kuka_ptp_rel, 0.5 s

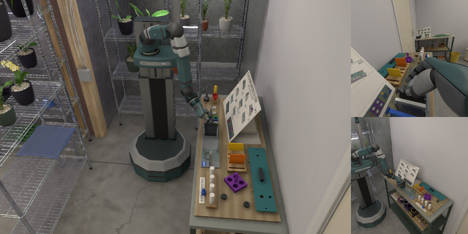R joints -41 60 108 -49 61, 508 436 144, 7 76 -65, 100 -6 4, 7, tips 15 30 125, 16 61 126, 6 43 70. Torso joints 801. Base. Camera 1818 384 1236, -77 -10 -63, -10 99 -3

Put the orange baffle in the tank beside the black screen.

PTP_REL {A1 0.16, A2 4.60, A3 -18.46, A4 16.02, A5 -1.47}
GRIP(5.5)
SET_middle({middle_x 0.0, middle_y 0.1, middle_z 1.6})
